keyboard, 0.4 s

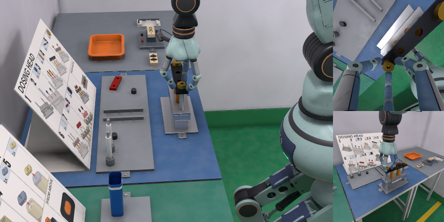R 49 657 1101, 0 100 0, 96 0 27, 35, tips 0 -26 147, 22 12 147, -22 13 146. Camera 811, 0 56 83, 100 -1 0

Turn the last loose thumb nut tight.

> d1 w1 q48
